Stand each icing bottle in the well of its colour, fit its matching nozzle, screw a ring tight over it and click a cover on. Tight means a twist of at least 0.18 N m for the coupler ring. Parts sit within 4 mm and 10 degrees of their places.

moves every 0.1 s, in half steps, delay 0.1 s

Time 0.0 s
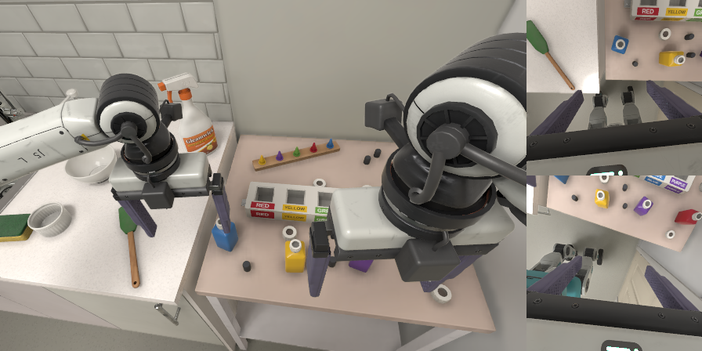C549 R526590287500600500600500502128e571542229 L458612321500600500600500502128e388557296

hold
B505500496
B518500485
B534499472
B545498463
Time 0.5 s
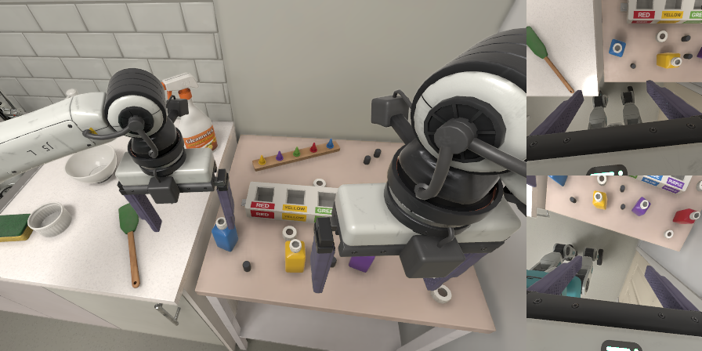C549 R528590289500600501600500499128e571542230 L461611325500600500600500499128e390557300

R503502505 L503504505 B548498462
R502500499 B541499467
B527500478
B510500491
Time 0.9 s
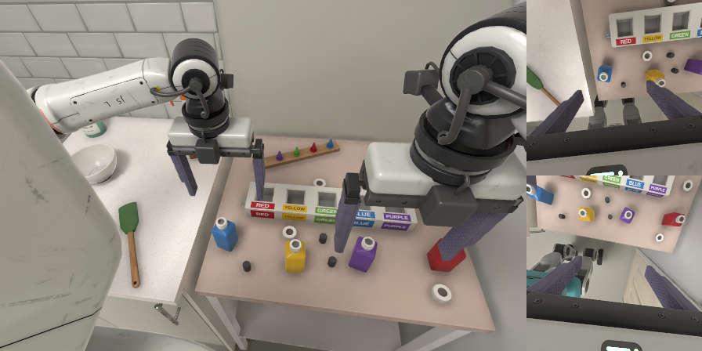C549 R537590300500600500599500488128e573542236 L474612343500600499599500488128e401557325

R497498495 L497496495
hold
R500500500
hold
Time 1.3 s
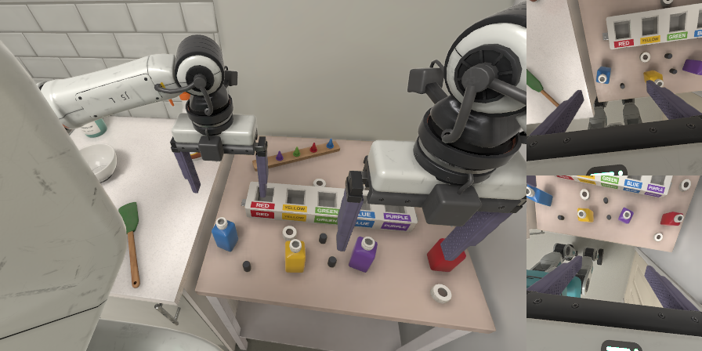C549 R537590299500600500599500488128e573542236 L474611343500600500599500488128e402557328

hold
hold
L486500509500496500500
L469500522500492500500
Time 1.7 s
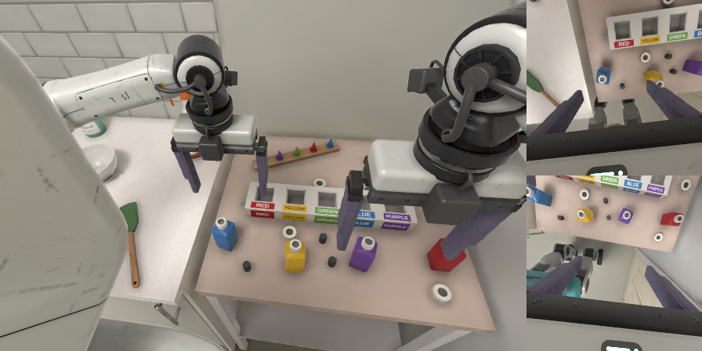C549 R538590300500600500599500488128e573542236 L474611344500600500599500488128e402557328

L445500537500484500500
L428500548500480500500
L420500553500478500500
L418500554500476500500
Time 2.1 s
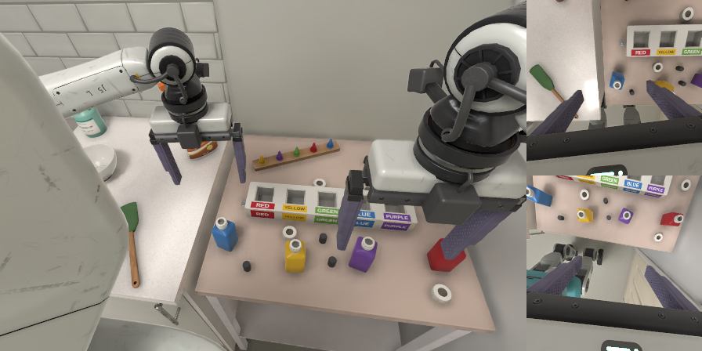C549 R538590300500600500599500488128e573542236 L461611353500600500600500501128e393558330

L418500549500476500500
L416500546500476500500
L412500544500478500500
L411500542501478502500
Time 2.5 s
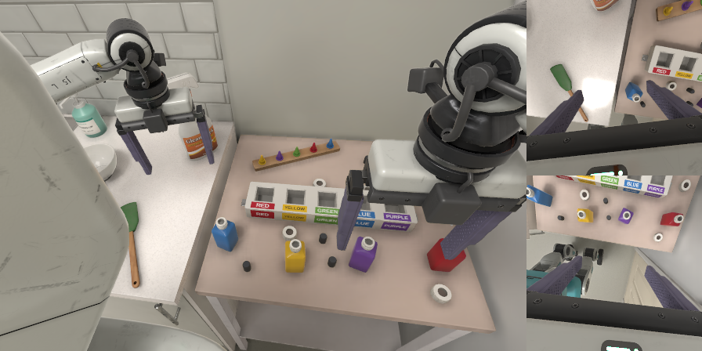C549 R538590300500600500599500488128e573542236 L443611364501600500598499519128e379560330

L410500538501476502500
L410500533500476500500e445500485
L408500530500478500500
L408498527501478502500
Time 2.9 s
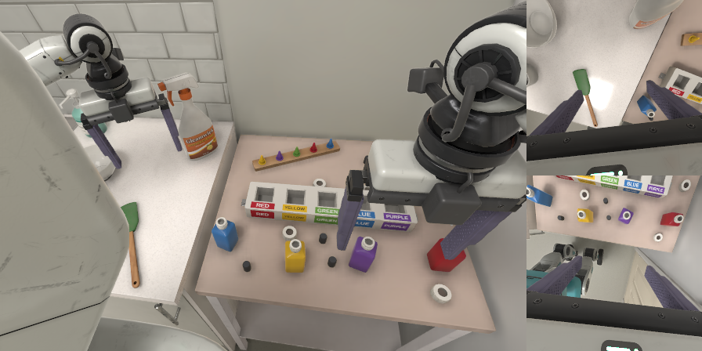C549 R538590300500600500599500488128e573542236 L423612372501600500593499536128e366561327

L407500525499476503500
L411500523498478501500
L431500518500484500500
L455500512501488502500
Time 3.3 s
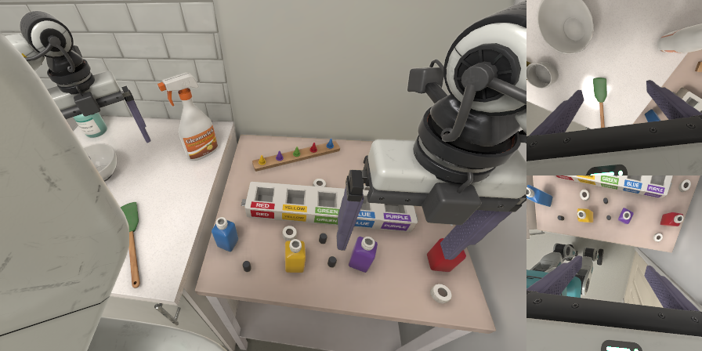C549 R538590300500600500599500488128e573542236 L403611377501600499586500551128e355562324

L479500504
hold
L500500500
hold
hold
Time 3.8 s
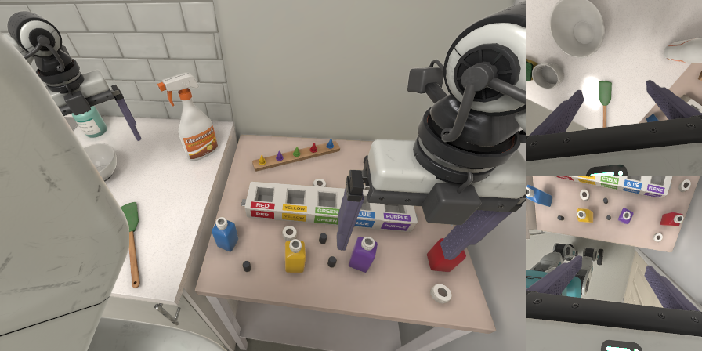C549 R538590300500600500599500488128e573542236 L399611378500600500584500554128e353563322

hold
R504502500501502502500
R509502499502506503500
R511504498503508505500e506512487
R513506499503508508500e507516481
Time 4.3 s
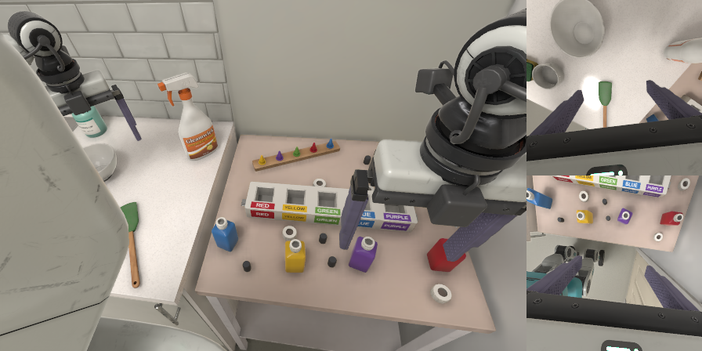C549 R539591300498600501599502485128e574543236 L399611378500600500584500554128e353563322

R516508499504510510500e512524481
R519512500505512511500e514530482
R519514500505512511500e516534480
R517518501504514514500e517542482
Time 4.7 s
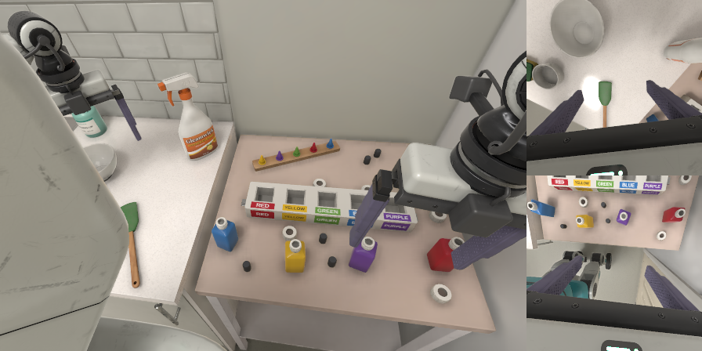C549 R543593299490599505597510477128e576549231 L399611378500600500584500554128e353563322

R515522502503514517500e518548484
R512526504503512517500e518550487
R505528508503510517500e517554494
R499530513503508519500e517558501
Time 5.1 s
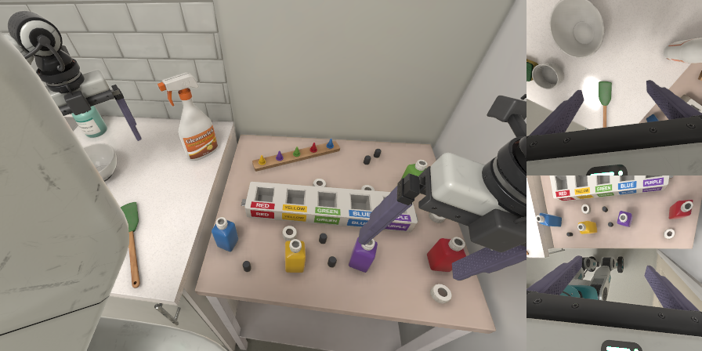C549 R546598300478597510592524468128e581559228 L399611378500600500584500554128e353563322

R492532517501506521500e517560508
R484534520500504519500e515560516
R474534523502500518500e513558528
R468532527501496516500e512556535
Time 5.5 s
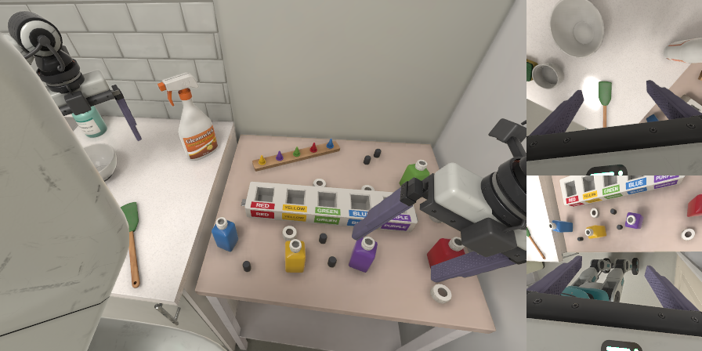C549 R543605304464592512586538465128e584573230 L399612378500600500584500554128e353563322

R460530530500494514500e508550547
R452528533497492511500e505546556 Le500502500
R446526534498488508500e503536564
R440520533499486506500e498522568 Le500498500
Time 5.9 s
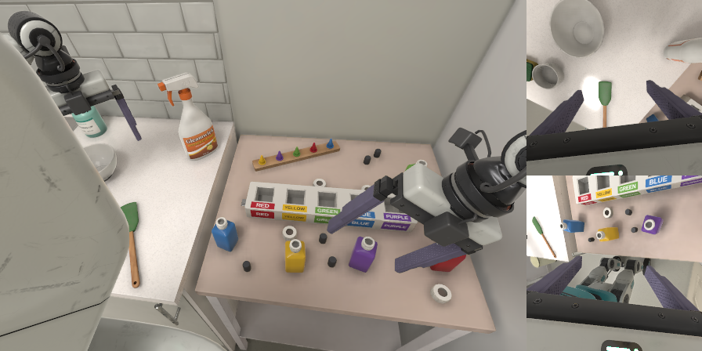C549 R533612311454588509583546470128e586584240 L399611378500600500584500554128e353563322

R438518529498484501500e496510569
R440512528498484497500e493498571
R442512525497484492500e488492571
R447512521500484488500e483484567 Le500498500
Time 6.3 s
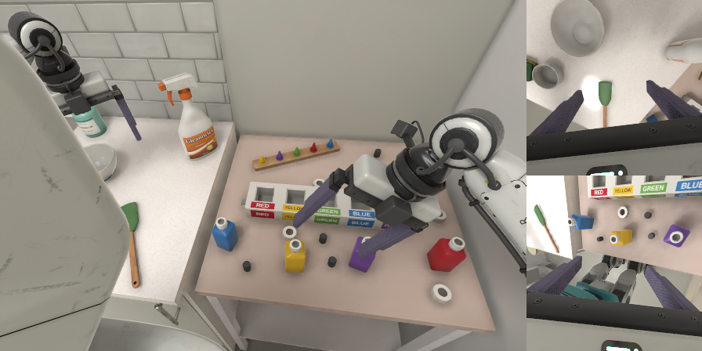C549 R520615318454589501587545479128e585587256 L399611378500600500584500554128e353563322

R452510518500486486500e482474561 Le501500502
R460508516501488483500e479464556
R467508516503488482500e479462549
R474508514502490480500e477458545
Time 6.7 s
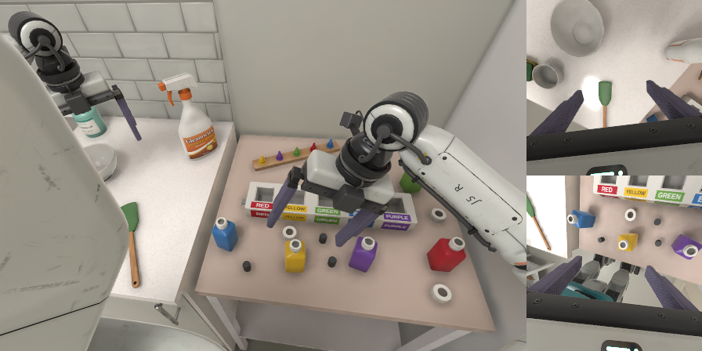C549 R510618322466594497593534489128e581582270 L399611378500600500584500554128e353563322

R481506512502492480500e475454539
R489506512503492479500e477454531
R495504510503494479500e479454523
R499502510504496481500e478458518
